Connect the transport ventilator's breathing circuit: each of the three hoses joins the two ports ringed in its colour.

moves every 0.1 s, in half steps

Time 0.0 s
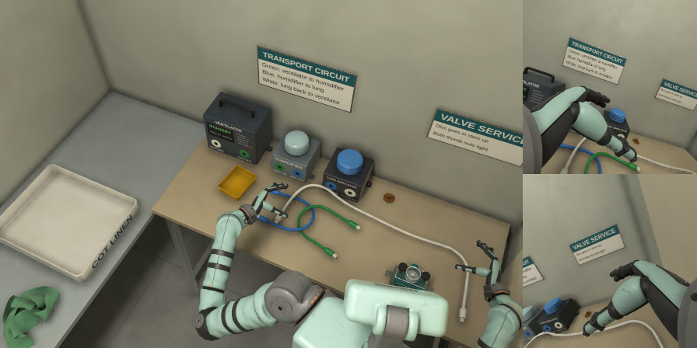C553 R641819415440531574574486566081t513490603i518589604m503590605e620853316 L511823467595531506498524403081t513510603i518411604m503411605e457835373

R502498498 L502496498
R502504498e513504493 L502502498
R502516498e533516481 L502516498e492508500
R502532498e545530477 L502530498e487518498
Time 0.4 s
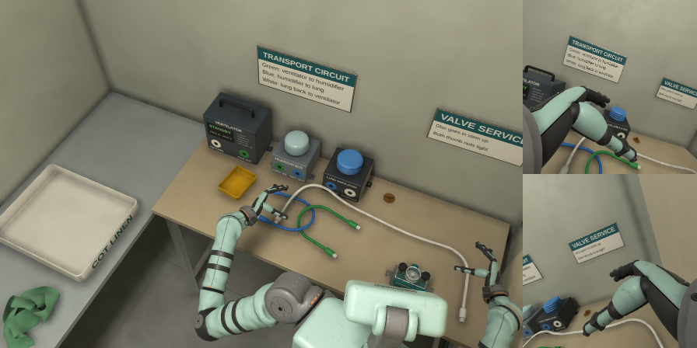C553 R641822415440531574574486566081t513490603i518589604m503590605e624854314 L511826467595531506498524403081t513510603i518411604m503411605e456836373

R502544500e544538475 L502542500e494530499
R502550500e538540476 L502548500e500538498
R502544498e532538484 L502544500e500536498
R502538498e526538489 L502538498e500536500
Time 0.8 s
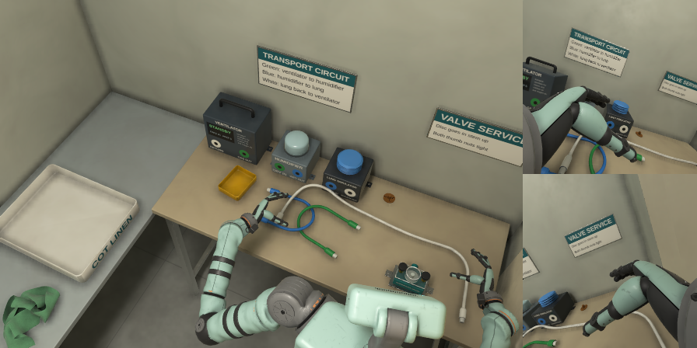C553 R641833415440531574574486566081t513490603i518589604m503590605e632863309 L511837468595531505498523403081t513510603i518411604m503411605e456844373

R502536498e525536493 L500534498e500534500
R500534498e525536493 L500534498e500534500
R504534497e527536493 L501534496e502536498
R504502497 L508504499e502502502
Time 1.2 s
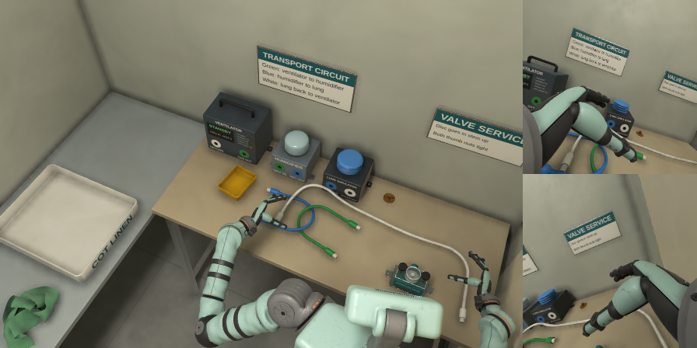C553 R641836416440531574574486566081t513490603i518589604m503590605e635867308 L510838467595530506498525403081t513510603i518411604m503411605e455847372

hold
hold
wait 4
Li501500500m501500500
Li502500500m502500500
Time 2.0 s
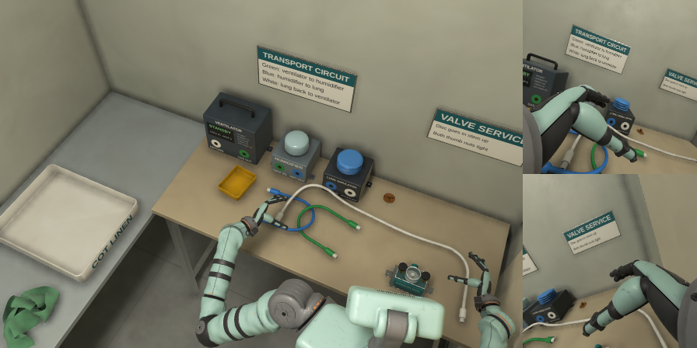C553 R641837415440531574574486566081t513490603i518589604m503590605e634868308 L511840468595531506498524403081t513510603i519411604m504411605e456848373

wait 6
Ri501500500
Rm501500500
Ri502500500m502500500
hold
hold
hold
hold
hold
B500502502
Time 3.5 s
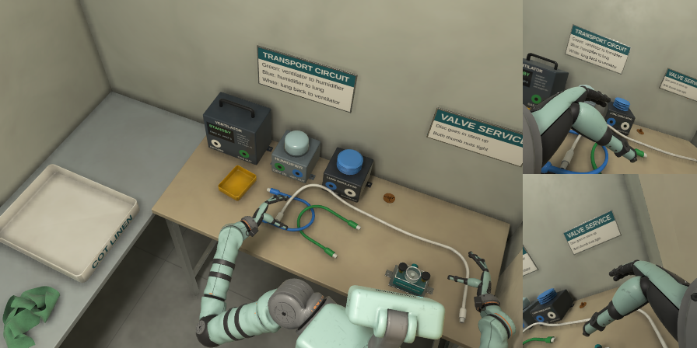C553 R641837415440531574574486566081t513490603i520589604m505590605e634868308 L511840468595531506498524403081t513510603i520411604m505411605e456848373

B501510511
B503522525
B504534538
B504545548
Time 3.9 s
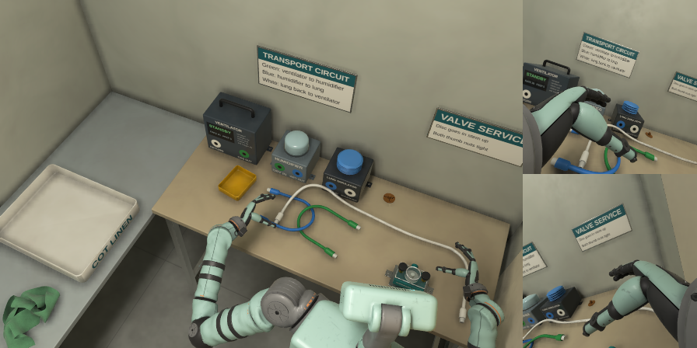C553 R634837423436530571571486570081t513490603i520589604m505590605e629868320 L501839469594532511503524403081t513510603i520411604m505411605e447848372

B505553557
B505558564
B505561567
B505562568
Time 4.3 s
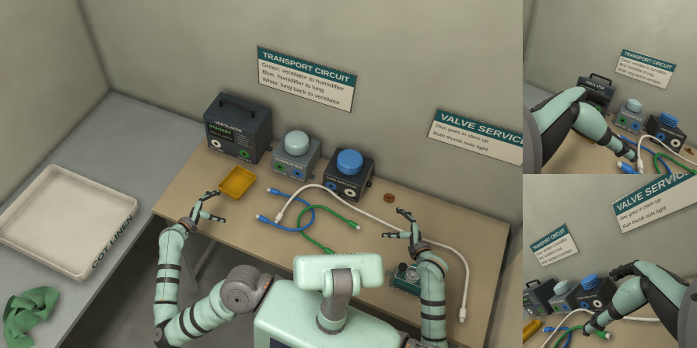C553 R590837458423531556554486583081t513490603i520589604m505590605e611868352 L451841475590531530523523406081t513510603i520411604m505411605e422848368

B505560566
B504555561
B504548553
B504539543
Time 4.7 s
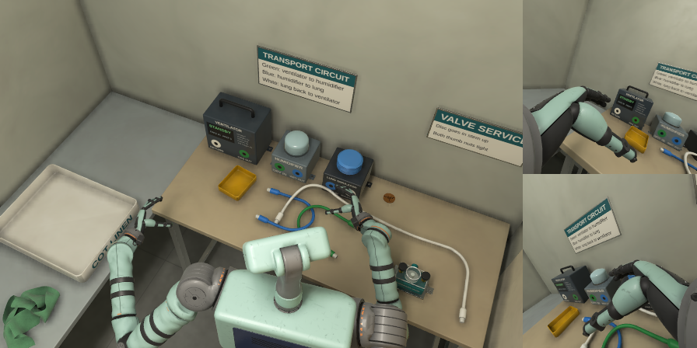C553 R546837479414532540538486592081t513490603i520589604m505590605e588868379 L407841469583531546541523412081t513510603i520411604m505411605e399848359

B503528531
B502516517
hold
hold
